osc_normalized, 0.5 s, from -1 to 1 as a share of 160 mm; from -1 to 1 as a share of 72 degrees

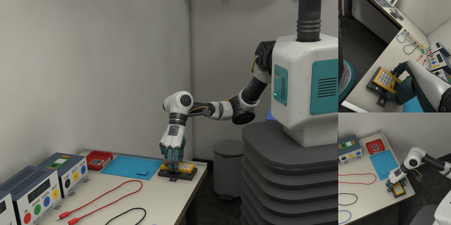R 358 -185 899, 0 0 -100, 52 86 0, 51, tips 15 14 124, 24 80 125, 7 79 125, -10 42 57, -22 41 52. Base. Camera 588 1026 1545, -16 -93 -34, -98 19 -5

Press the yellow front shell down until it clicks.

[-0.002, -0.007, 0.063, 0.000, 0.000, 0.000, 0.39, 0.000, 0.048, 0.000, 0.000, -0.051, 0.001, 0.000, -0.051, 0.001, 0.001, -0.008, 0.035, -0.001, -0.008, 0.036, 0.000, 0.000, 0.000]
